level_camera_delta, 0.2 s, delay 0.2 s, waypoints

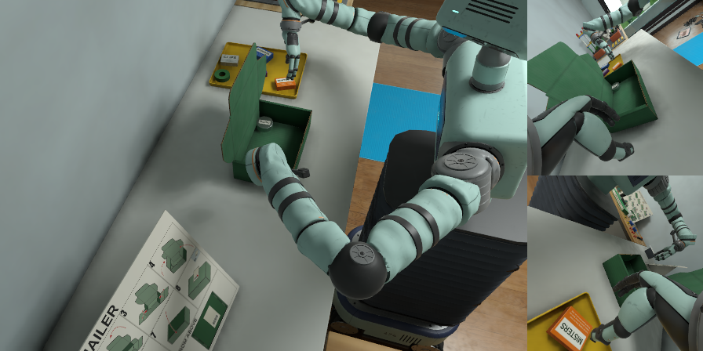R 87 914 1107, -16 99 -3, 11 -1 -99, 66, tips 13 0 105, 18 78 106, 3 79 105. L 23 870 648, 9 100 1, 16 0 -99, 40, tips 13 -13 104, 17 -66 105, 3 -66 105. Base. Camera 1812, 1 80 60, 100 -1 0

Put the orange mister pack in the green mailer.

R494529525502493500501t500500500i500500500m500500500 L500500500500501500499t500500500i500500500m500500500 B501500500
